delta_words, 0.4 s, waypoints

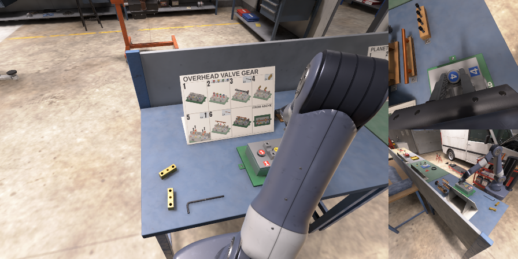R 441 578 481, 56 82 12, 19 2 -98, 29. Base. Head -11 46. Camera 666, 0 72 70, 100 0 0

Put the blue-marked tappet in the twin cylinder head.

R right 0 tipaway 0 close 28
